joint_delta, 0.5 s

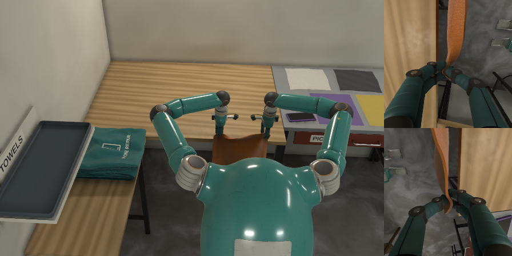R joints 121 54 -89 94 95 -77 66, 563 -100 878, 13 0 -99, 99 0 13, 0, tips 0 -7 146, 12 7 148, -12 5 147. L joints 112 57 -77 97 88 -84 66, 562 123 880, 15 0 -99, -99 -1 -15, 0, tips 0 3 145, 12 -10 146, -12 -10 146. Torso joints 387. Base. Camera -869 194 2074, 77 3 -63, 5 -100 0

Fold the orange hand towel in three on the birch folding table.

R481441489351527503402500t500526484i500478488m500478488 L495445482362517510408501t500475484i500520491m500518491 T499 B500500500
